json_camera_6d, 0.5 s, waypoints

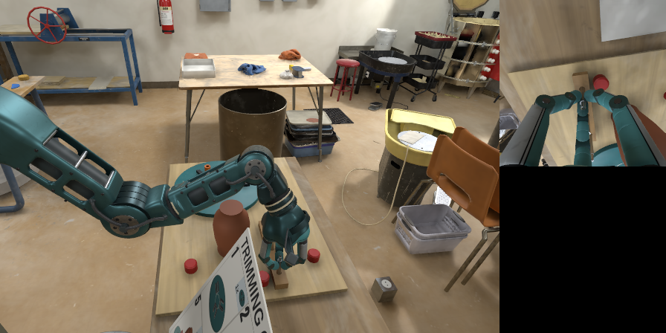R 67 209 661, -3 83 56, -87 -30 39, 5, tips 0 -11 152, 10 6 152, -9 5 152. Base. Camera 608, 3 -83 -56
{"arm": {"position": [0.067, 0.209, 0.661], "rotation": [-0.486, 0.475, -0.734, -0.873, -0.296, 0.387], "gripper": 0.005, "thumb": [0.000, -0.011, 0.152], "index": [0.010, 0.006, 0.152], "middle": [-0.009, 0.005, 0.152]}, "base": [0.000, 0.000, 0.000]}

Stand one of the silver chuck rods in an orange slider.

{"arm": {"position": [0.067, 0.190, 0.649], "rotation": [-0.486, 0.475, -0.734, -0.873, -0.295, 0.387], "gripper": 0.000, "thumb": [0.000, -0.001, 0.147], "index": [-0.003, -0.002, 0.144], "middle": [0.004, -0.002, 0.144]}, "base": [0.000, 0.000, 0.000]}
